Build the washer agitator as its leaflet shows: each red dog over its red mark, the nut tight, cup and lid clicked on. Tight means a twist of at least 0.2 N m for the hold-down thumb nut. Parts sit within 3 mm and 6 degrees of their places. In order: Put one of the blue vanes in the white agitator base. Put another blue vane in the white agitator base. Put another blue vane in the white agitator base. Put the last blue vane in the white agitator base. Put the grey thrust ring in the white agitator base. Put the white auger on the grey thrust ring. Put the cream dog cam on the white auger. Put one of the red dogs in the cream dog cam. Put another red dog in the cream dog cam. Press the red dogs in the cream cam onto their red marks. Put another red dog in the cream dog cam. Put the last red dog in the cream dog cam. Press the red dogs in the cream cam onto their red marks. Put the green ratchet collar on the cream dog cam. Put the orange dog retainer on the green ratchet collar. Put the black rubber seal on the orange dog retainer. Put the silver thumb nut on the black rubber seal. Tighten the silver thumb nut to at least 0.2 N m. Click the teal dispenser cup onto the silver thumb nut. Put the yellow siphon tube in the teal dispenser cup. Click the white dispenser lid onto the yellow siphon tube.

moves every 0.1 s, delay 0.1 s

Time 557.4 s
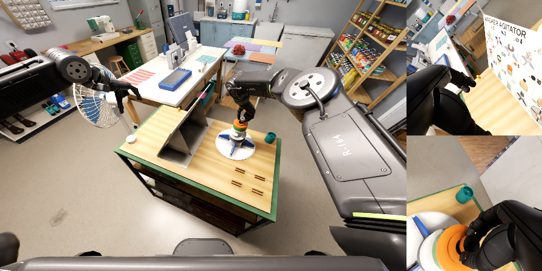C549 R549613378483599501598517495020t512522604i520555605m505556605r491535548l482534543e559540310 L430579360501600501458501409080t512507604i520414605m506415605r492466555l482467550e383542273 E500549

R501499497500477500500t500499500i500501500m500501500e517494497
R501499498500456500500t500498500i500501500m500502500
R501499499500440501500t500498500i500502500m500503500e543489491
R500499499500432501500t500495500i500505500m500505500r500500501l500500501e552498488
R499498500500429501500t500496500i499505500r500499504e556510486
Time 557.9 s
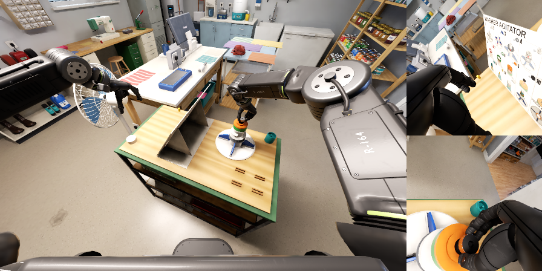C548 R550613377486598489580518557030t512518604i521559605m506560605r491535548l482534544e571536308 L430579360501600501458501409080t512507604i520414605m506415605r492466555l482467550e383542274 E500549

R499498500501428501500t500498500r500499503l500499504
R499498500501428501500r500499505l500499503
R499498500501428501500
R499498499501428501500r500500504l500500501
R500498499502432501500r500500502l500500501
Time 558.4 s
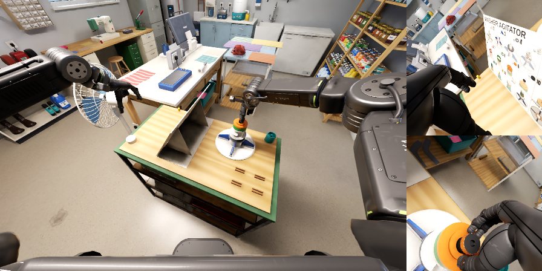C548 R549613377500598481505519598033t512517604i520562605m506562605r491534554l482533547e588541302 L430579360501600501458501409080t512507604i520414605m506415605r492466555l482467550e383542274 E500549

R501499500502451501500l500500501
R502499500502472501500l500500501
Rl501500501
Rl501500501
R500499499500499501500l500500501
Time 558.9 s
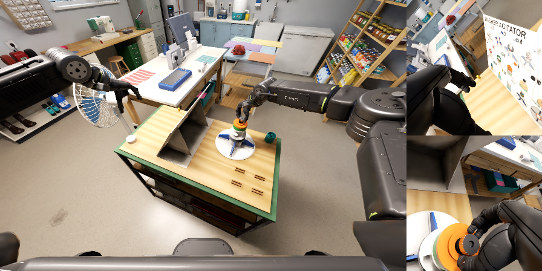C548 R549613378507598484462517591033t512517604i520562605m506562605r492534555l482533549e592545301 L430579360501600501458501409080t512507604i520414605m506415605r492466555l482467550e383542273 E500549

Rl500500501
hold
hold
Rt500505500i500496500m500495500
R501500498500501500500
R501500498500503500500t500505500i500496500m500495500
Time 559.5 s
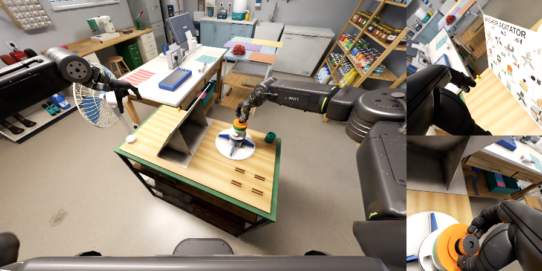C548 R549613378506598484462517591028t512519604i520560605m506559605r492534555l482533549e592545301 L430579360501600501458501409080t512507604i520414605m506415605r492466555l482467550e383542273 E500549

R501499498500507500500t500504500i500496500m500495500
R501499498500525500500t500504500i500496500m500499500
R501499498500544500500t501504499i500498500m500498499
R502500498500560500500t502512496i499495498m499494497r500501498l500500499e477481510
R502499498500567500500t503519494i499492497m499489496r500500497l501500498
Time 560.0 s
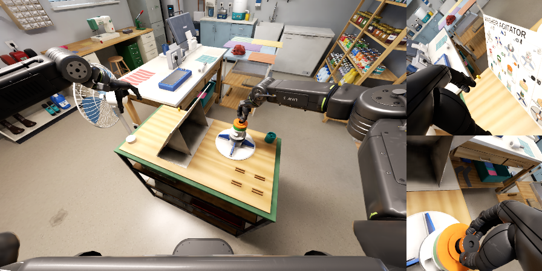C548 R549613377501598482492518598022t512523604i520557606m506558606r491534555l482533549e589541302 L430579360501600501458501409080t512507604i520414605m506415605r492466555l482467550e383542273 E500549

R502499498501570499500t502518494i499491497m499488496
R502499498501570499500t502518494i499490497r500500498l501500498
R502499498501571499500r500500498l500500498
R502499497500571499500r500500498e453508516
R502499497499571499500r500500498l500500498e446508514
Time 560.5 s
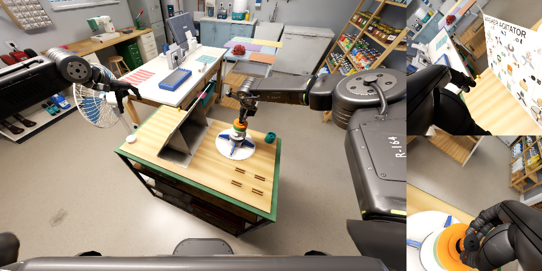C548 R549613378485598489576518562019t513524604i521555605m505556605r492534551l482533546e575540307 L430579360501600501458501409080t512507604i520414605m506415605r492466555l482467550e383542273 E500549

R501500496499567499500e438506513
R500498497500548499500t502519493i498492498r500500498l500501498e451504508
R499498498501527499500
R500498498
Rt501516495i498492498m501491497r500501499l500501499
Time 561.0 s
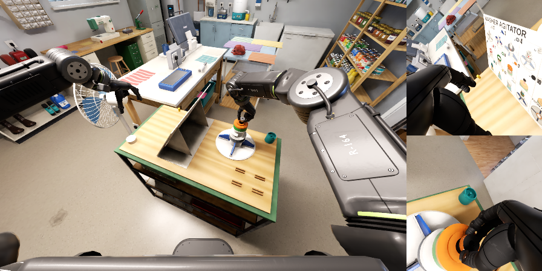C549 R549613377482598501598518497019t513524604i520556605m504555605r492534549l482534544e560540310 L430579360501600501458501409080t512507604i520414605m506415605r492466555l482467550e383542273 E500549

Rt501512497i499494499m501493498
Rr500501499
Rt500507498i499497499m500496498
Rt500501500i500500499m499500500r500499501
R501499498500488500500t500499500i500501500m499500500r500499501
R502499499500467500500t500499500i500501500m500501500
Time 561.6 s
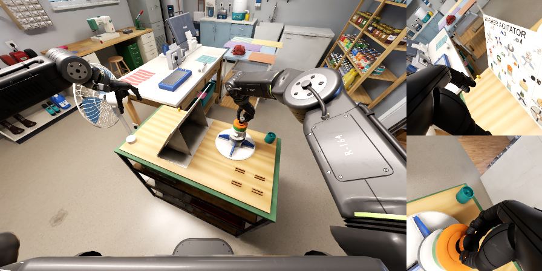C548 R549613378483598501598517496022t513523604i520557605m505557606r492534548l482535543e560540310 L430579360501600501458501409080t512507604i520414605m506415605r492466555l482467550e383542273 E500549

R502500499500447500500t500498500i500502500m500502500e534486493
R501500499499435500500t500498500i500503500m500503500e547494490
R500500499500430501500t500496500i500503500m500503500e555505488
R500498500500429501500m500503500r500500501l500500501e555513486
R499498501501428501500r500500503l501498503
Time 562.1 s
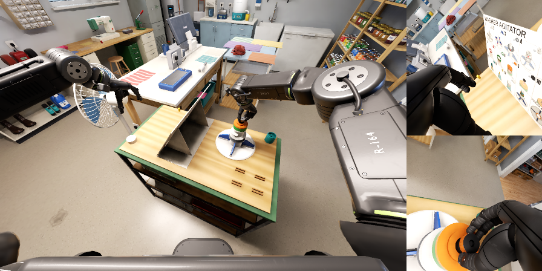C548 R549614377487598487574518565029t513519604i520560605m505560606r492534549l482535543e577538306 L430579360501600501458501409080t512507604i520414605m506415605r492466555l482467550e383542274 E500549

R499498500501428501500r500499503l500499503
R499498500501428501500m501500500r500501504l500499504
R500498499501429501500r500501503l500499503
R501499499502441501500r500501503l501499503
R502499500502462501500
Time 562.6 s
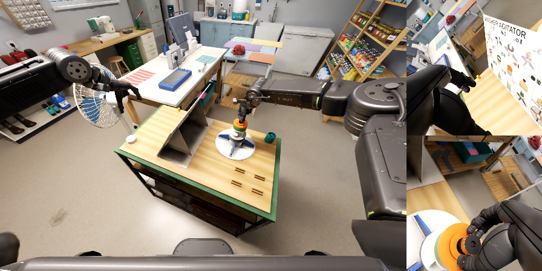C548 R549613377503598481486519597031t513517604i520561605m506562606r492534554l482533548e590544302 L430579360501600501458501409080t512507604i520414605m506415605r492466555l482467550e383542274 E500549

hold
R501499499501493501500l500500501
R500499499i500501500
hold
hold
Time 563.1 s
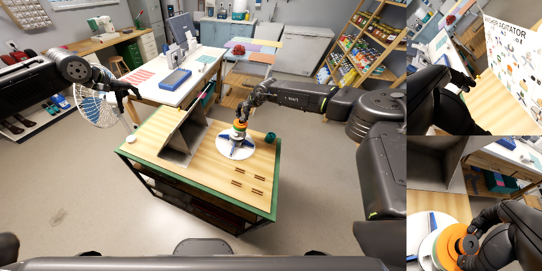C548 R549613378507599484463517591032t513517604i520561605m506562606r492534555l482533550e592546301 L430579360501600501458501409080t512507604i520414605m506415605r492466555l482467550e383542274 E500549

Rt500503500i499498500m500496499
R500499498500501500500t500505500i499495500m500494499
R500499498500503500500m500495500
R500499498500507500500t500504500i500496500m500496500
R501499498500525500500t500499500i500496500m499500500
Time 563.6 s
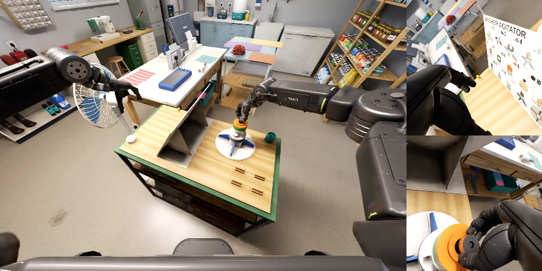C548 R549613378506599484465517592023t513521605i520557605m506557605r492534555l482533550e592545301 L430579360501600501458501409080t512507604i520414605m506415605r492466555l482467550e383542274 E500549

R502500498500544500500t500505499i500499500m500498499
R502500498500560500500t501511497i500497499m500495498r500500498l500500498e478482509
R502499498500567500500t501516495i499493498m500492497
R503499498501570499500t502517495i499492498m499490497r500500498l501500498
R503499498501571499500t502518494i498491497m499489496r500500498l501500498
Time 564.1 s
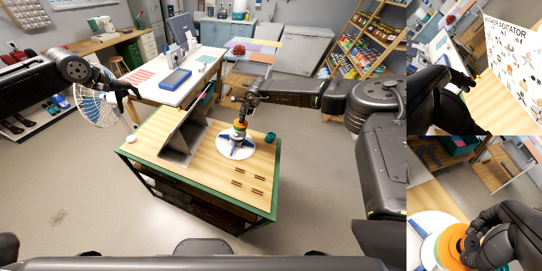C548 R549613377491598484547518586020t513524604i520556605m505556605r492534553l483533548e584539304 L430579360501600501458501409080t512507604i520414605m506415605r492466555l482467550e383542273 E500549

R502499498501571499500r500500498
R502499497500571499500r500500498l500500498e453508516
R502500496500571499500m500491497r500500498l500500498e446508515
R501500495499567499500e438504512
R500498496500548499500i499492498m500492497r499500498l500500498e448501508
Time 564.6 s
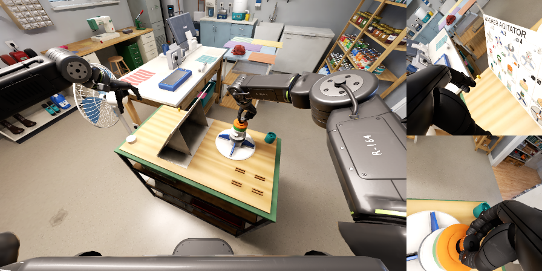C548 R550614377482598496597518518019t514523604i519555604m505554605r492534550l482533545e566541309 L430579360501600501458501409080t512507604i520414605m506415605r492466555l482467550e383542273 E500549

hold
R500498498501511500500
Rt499515495i499493498m500493497r500501498l500501499
R501499498500501500500t498512496m500494497
Ri499494498
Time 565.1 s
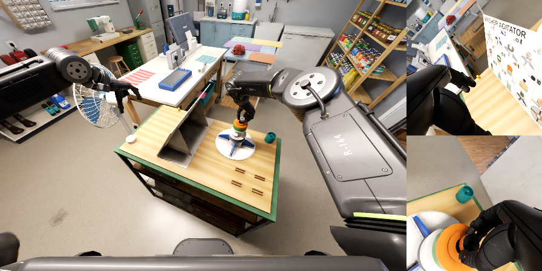C549 R549613377483598501598517495019t514524604i520556605m505555605r492535548l482534543e558540310 L430579360501600501458501409080t512507604i520414605m506415605r492466555l482467550e383542273 E500549

Rt499515495i499493498m500493497r500501499l500501500
Rt499512497i499494499m500494499
Rt499506498i500497499m500497499
Rt500499500i500499500m500499500r500499500l500499500
R501499497500488500500t500499500i500501500m500501500
R502499498500467500500t500499500i500502500m500501500e523490496
R502499499500447501500t500498500i500502500m500502500
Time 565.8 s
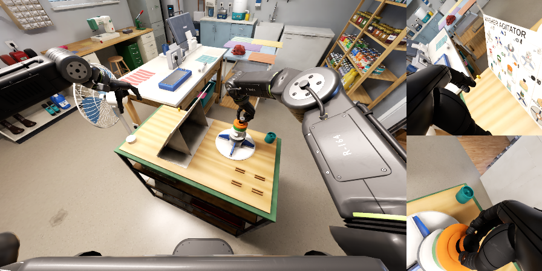C549 R549613377483599499599517501023t513522604i520557605m505557605r492535547l481534543e561539310 L430579360501600501458501409080t512507604i520414605m506415605r492466555l482467550e383542273 E500549

R501499500500435501500t500497500i500502500m500503500e549492489
R500499500500430501500t500497500e556505487
R499498500501428501500t500497500m500502500r500500501l501500501
R499497500501428501500t499498500i500501500m500502500r500499503
R499498500501428501500i500501500r500499506l501499504
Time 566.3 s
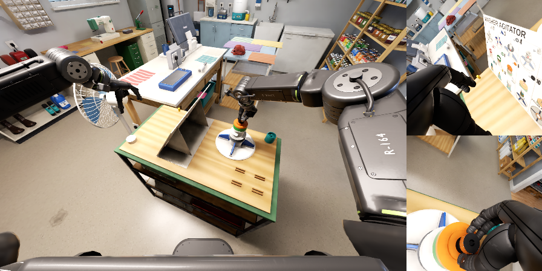C548 R549613377491598484552518584030t513518604i520560605m505560605r492534548l482533544e580538305 L430579360501600501458501409080t512507604i520414605m506415605r492466555l482467550e383542273 E500549

R499498499501428501500i500501500m501501500
R500499499501428501500i500501500
R501499500502440501500r500500502l500500501
R502499500502462501500l500500501
Rr500500502l500500501
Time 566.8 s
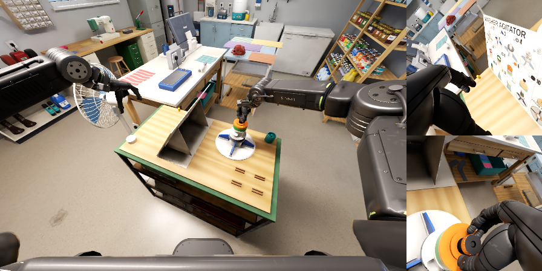C548 R549613377506598482472518594031t513517604i520561605m505561605r492533554l482532547e591544301 L430579360501600501458501409080t512507604i520414605m506415605r492466555l482467550e383542274 E500549

Rl500500501
R500499499500498501500l500500501
Rl500500501
Rl500500501
hold
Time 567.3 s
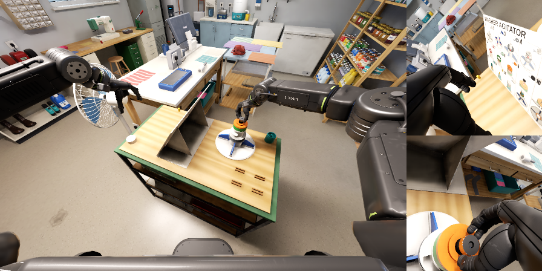C548 R549613378506598484463517591031t513517604i520561605m506561605r492533555l482532549e592545301 L430579360501600501458501409080t512507604i520414605m506415605r492466555l482467550e383542274 E500549

Rt500502500i500498500m500497500
Rt500504500i500496500m500495500
R500500498500501500500i500496500
R500500498500502500500t500503500i500496500m500495500
R501499498500507500500t500503500i500496500
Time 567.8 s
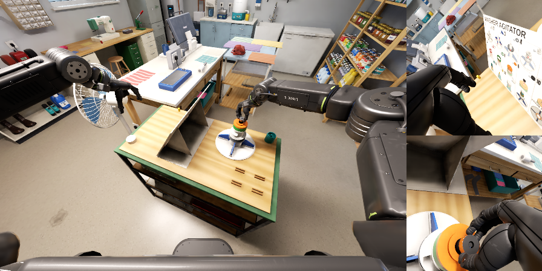C548 R549613378506598484464518592023t513521604i520557605m506556605r492533555l482532550e591545301 L430579360501600501458501409080t512507604i520414605m506415605r492466555l482467550e383542274 E500549

R501499498500525500500t500499500i499500500m500499500
R502500498500545500500t501507498i499497499m500496498r500501499
R502500498500560500500t502515496i499494498m499492497r500500498l501501498
R502499498501567499500t502519494i499491497m499489495r500500497
R502499498501570499500m499489496
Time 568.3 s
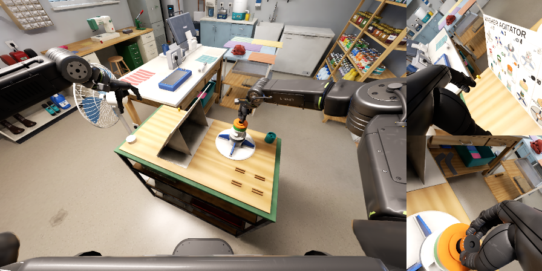C548 R549613377494598482529518594019t513524603i520555605m505556605r492534553l482533548e587540303 L430579360501600501458501409080t512507604i520414605m506415605r492466555l482467550e383542273 E500549

R503499498501567499500t501517495i499490498m500488496r500500498l500500498
R502498498501549499500r500500498
R501498498501528499500r500500498l500500498
R501499497t501515496i498493498m499491497r500500498l500501498
Rt502512497i499495498m499492497r500500498
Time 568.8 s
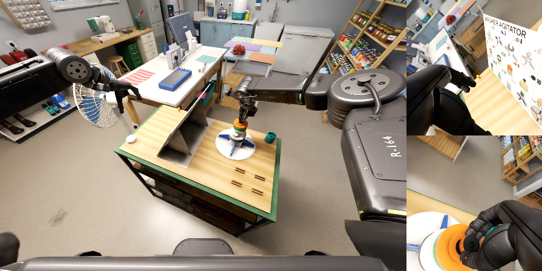C549 R549613378487599489572517567019t512523604i520555605m505556605r492533550l482534545e578539306 L430579360501600501458501409080t512507604i520414605m506415605r492466555l482467550e383542273 E500549

Rr500500498l500501498
R501499498t502514496i499494498m500491497r500501498
R501499498499512500500t502517494i498492497m500490496
R501499498499533500500t502518494i498491497m500489496l500501499e474505508
R502499497500552500500t501512497i499494499m500492498r499501499
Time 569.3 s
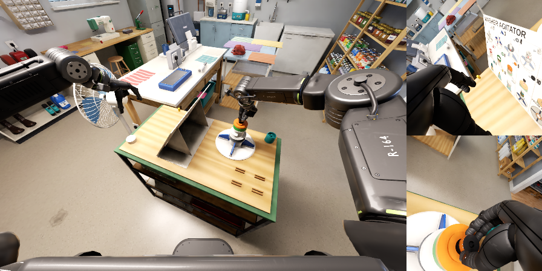C548 R549613378486598490580518557019t513523604i520555605m505556605r492534548l482535543e575540307 L430579360501600501458501409080t512507604i520414605m506415605r492466555l482467550e383542273 E500549

R501500496500563500500e447506512
R501500496500556500500t501514496i499493498m500492497r500501499e446504510
R500498497500536500500t501517495r500501500e459501506
R500498498501518500500t501518494i498492497m499492496
Rt501518494m499491496
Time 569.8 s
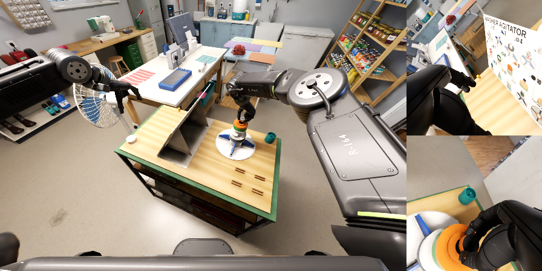C549 R550613377482598500598518497019t513523604i521555605m506555605r492536547l482536543e560540310 L430579360501600501458501409080t512507604i520414605m506415605r492466555l482467550e383542273 E500549

Rt501515495i498493498m499492497
Rt501513496i498494498
hold
Rt501511497i499495499m500494498
R501499498500499500500t500504499i500498499m500498499
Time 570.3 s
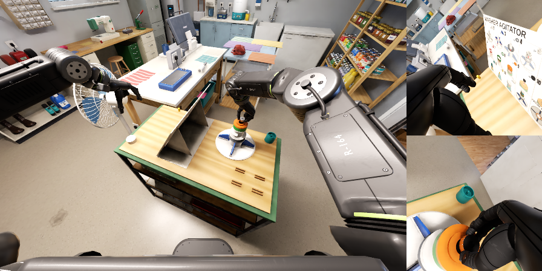C549 R549613377482598501598518495020t513523604i520555605m505555605r491536547l482536543e559540310 L430579360501600501458501409080t512507604i520414605m506415605r492466555l482467550e383542273 E500549

R501499497500495500500t500499500i501500500m500501500
R501500498499477500500t500499500i500501500m500501500e513496498
R501500499500457500500t500498500i500502500m500501500
R501500499500441500500t500498500i500502500m500502500e541489491
R500499499500432500500t500496500i500503500m500504500e551498489
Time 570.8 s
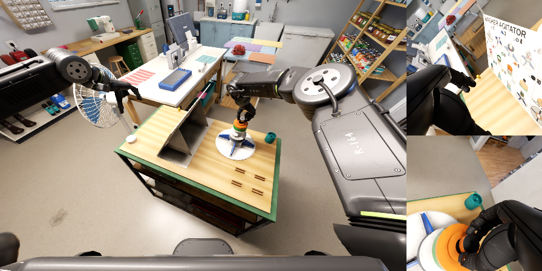C548 R550614378484598494593517531025t513521604i520558605m505558605r491536547l482536543e566537309 L430579360501600501458501409080t512507604i520414605m506415605r492466555l482467550e383542273 E500549

R499498500500429500500r500500501l500500501e556511487
R499498500501428501500i500502500l500499502
R500498500501428501500m501501500r500498505l501498505
R500498500501428501500i500501500r500499503l500499503
R499498499501428501500l500499504
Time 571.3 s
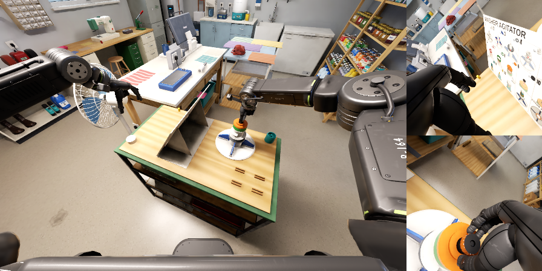C548 R549614377496598482524519595031t513517604i520561605m505561605r492534551l482534547e585540303 L430579360501600501458501409080t512507604i520414605m506415605r492466555l482467550e383542273 E500549

R499499499502432501500r500500502l501499503
R501499500502451501500
R502499500502472501500l500500501
Rr500500502l500500501
hold
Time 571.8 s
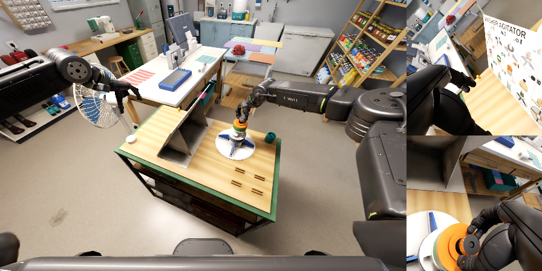C548 R549613378507599484463517591032t513517604i520561605m505561605r492534554l482533550e592546301 L430579360501600501458501409080t512507604i520414605m506415605r492466555l482467550e383542273 E500549

Rr500500502
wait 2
R500500499500501500500t500504500i500496500m500495500
hold
R500499499500502500500t500504500i500496500m500495500
R501499498500507500500t500503500i500496500m500496500
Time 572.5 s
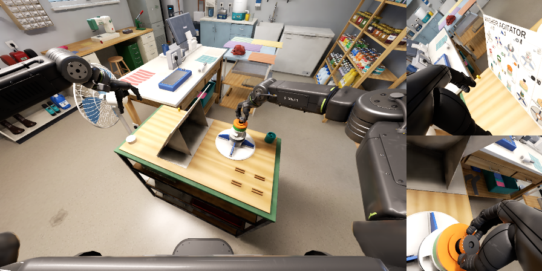C548 R549614378507599484463517591025t513520604i520558605m505557605r492534555l482533550e592546301 L430579360501600501458501409080t512507604i520414605m506415605r492466555l482467550e383542274 E500549

R501499498500524500500t500499500i500498500m500499500
R502499498500543500500t500506499i499498500m500496499r500500499l500500499
R502499498500557500500t501513497i499495499m499493497r500500497l500500498e479483509
R502499498501560500500t502519494i498492497m499490495l501500498
R502499499501545500500i499491497m499489495r500500498l501500498
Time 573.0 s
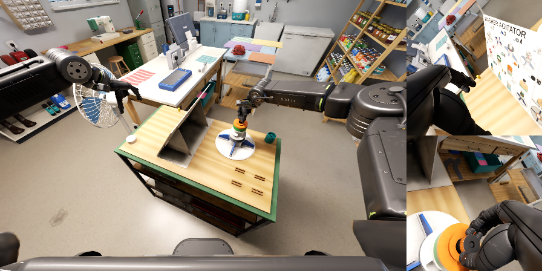C548 R549614377498598482508518598020t513523604i520556605m505556605r492534553l482533549e587540303 L430579360501600501458501409080t512507604i520414605m506415605r492466555l482467550e383542273 E500549

R501499499501526499500m500490496r500500498l501500498
Rr500500498
Rt501510497i499495499m500494498r500500498l500500498
R501499499500501500500r500500498l500500498
Rt501511497r500500498
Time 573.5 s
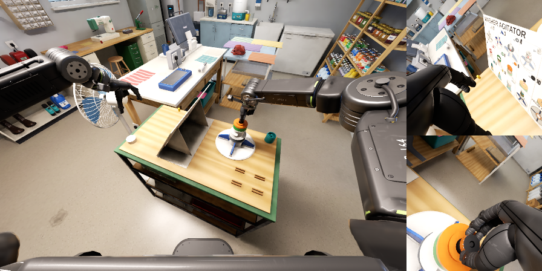C548 R549614378494599484538517591020t513523604i520555605m505556605r492534550l482533546e584539304 L430579360501600501458501409080t512507604i520414605m506415605r492466555l482467550e383542273 E500549

R501499498500512500500r500500498l500501498
R502499498500534500500
R502499498500554500500
R501499497500566500500r500501499l500501499
R501499497500570500500t501513496i499494498m500493497e451508515
